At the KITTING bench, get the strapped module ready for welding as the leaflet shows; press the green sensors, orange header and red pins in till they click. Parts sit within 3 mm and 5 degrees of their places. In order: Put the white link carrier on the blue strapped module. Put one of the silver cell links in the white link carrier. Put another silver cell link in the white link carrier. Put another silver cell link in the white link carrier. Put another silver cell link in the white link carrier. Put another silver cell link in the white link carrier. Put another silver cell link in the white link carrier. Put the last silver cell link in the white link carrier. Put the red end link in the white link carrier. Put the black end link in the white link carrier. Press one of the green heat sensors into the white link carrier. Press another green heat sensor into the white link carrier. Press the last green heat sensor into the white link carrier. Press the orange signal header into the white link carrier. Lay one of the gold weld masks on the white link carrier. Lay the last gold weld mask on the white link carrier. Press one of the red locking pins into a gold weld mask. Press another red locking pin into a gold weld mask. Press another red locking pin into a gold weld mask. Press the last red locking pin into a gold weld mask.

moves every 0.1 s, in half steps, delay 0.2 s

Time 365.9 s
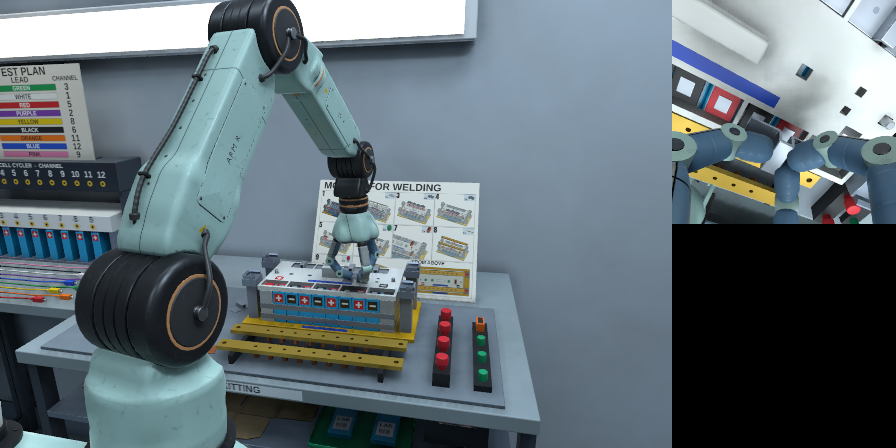C517 R509604484504600498597496476009t500483632i507507630m492507630e474488424

Rt500507496i499494497m502494497
hold
R500500500
R500504500
R498508502498500500500
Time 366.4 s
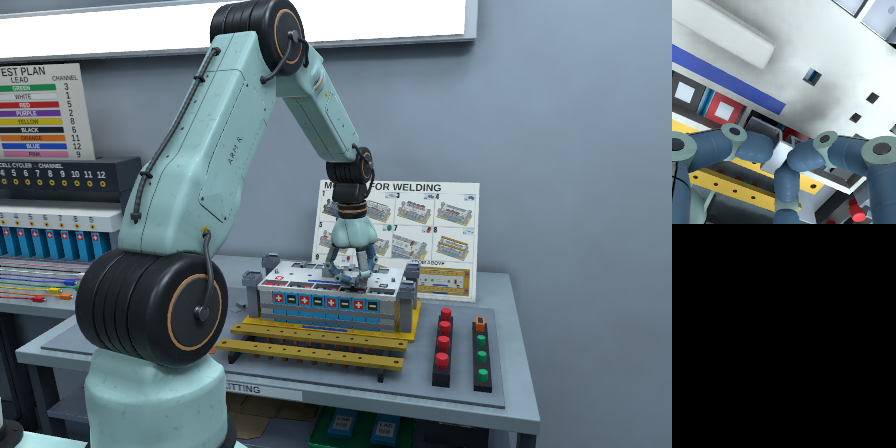C517 R509606484504600498597496476009t500483632i507507630m492507630e474489425

R498510502
R500510500
R500512498
R500510500
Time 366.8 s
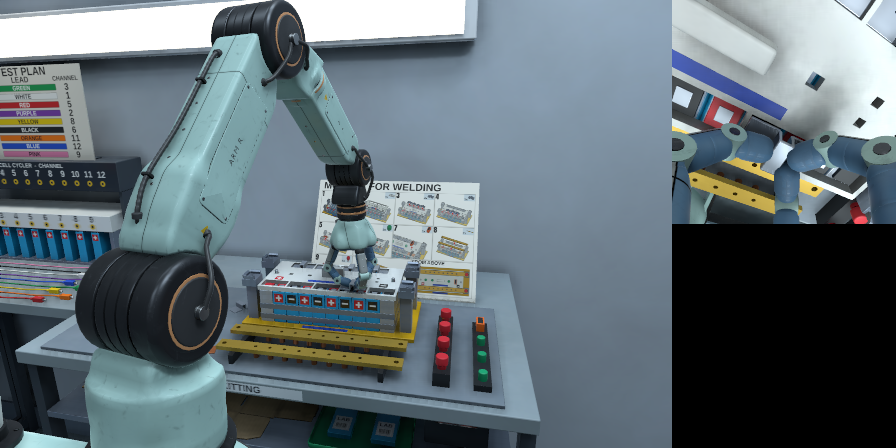C517 R509607484504600497597495476009t500483632i507507630m492507630e474489426

R500506500
hold
hold
Rt500505497i499496498m501496498
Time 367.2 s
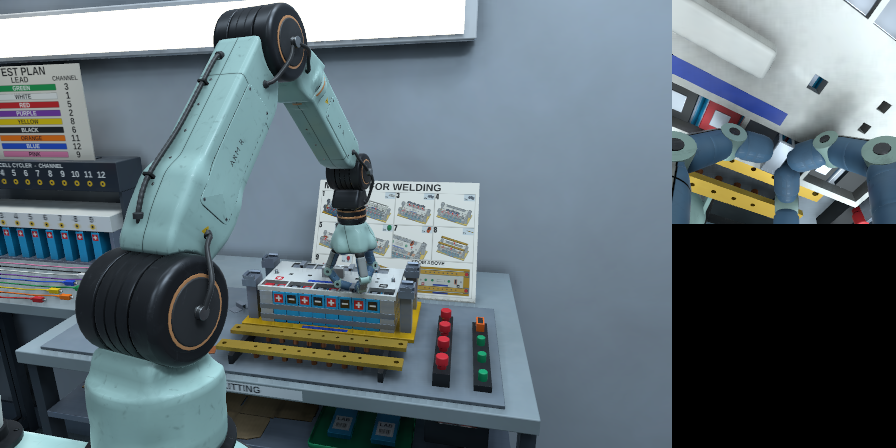C517 R509609484504600497597495476009t500483632i507507630m492507630e475490427

Rt500502499i500498499m500498499
Rt500499500i501501500m499501500
Rt500497500i503502500m497502500
Rt500496500i504502500m496502500
hold
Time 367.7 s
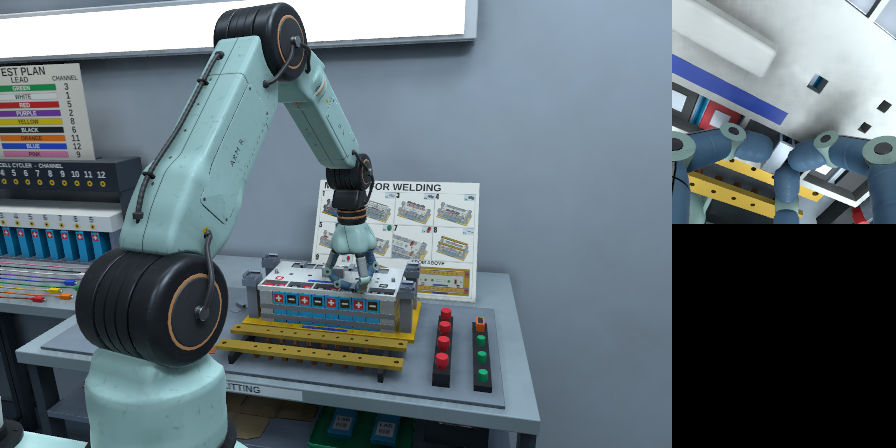C517 R509609484504600497597495476011t500482632i508508630m491508630e475490427

Rt500499500i505502501m496502501
Ri505501502m496501502
R500498500i505501502m496501502
R500484502
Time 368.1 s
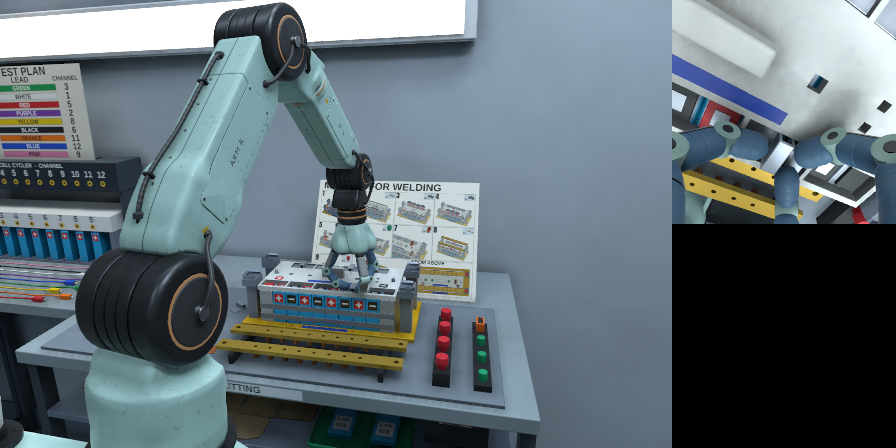C517 R509609484504600497597495476020t500479632i513510630m487510631e475490427

R493470505500496500500t500499501i504501502m497501501
R462458517500484500500i503501501
R428454530498472500500m498500500
R405456544498460502500i501500500m498500500
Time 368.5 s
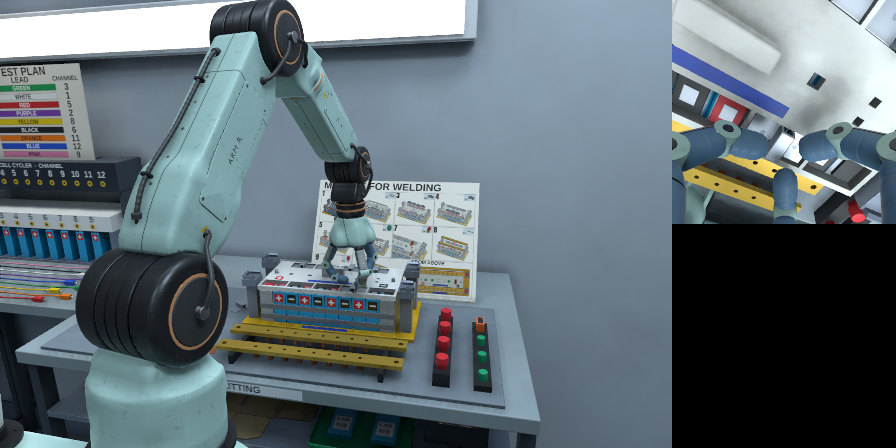C517 R507605484504600497598495479025t500479632i517511632m483511632e474489425

R394464549496454501500
R387472552495452503500
R386482550495450503500
R386492550497450504500
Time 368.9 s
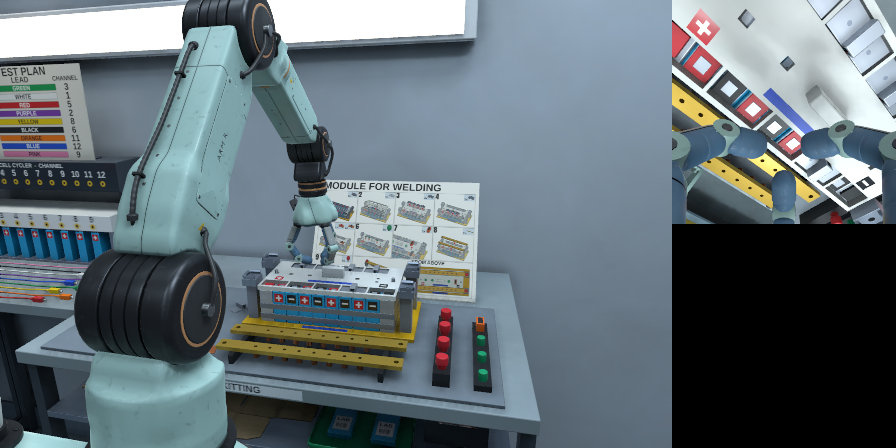C517 R486596494505600496599495510028t500478633i519511633m481511632e465486425

R385502552497450504500
R387520552497452504500
R392538549497454504500
R405564544497460504500
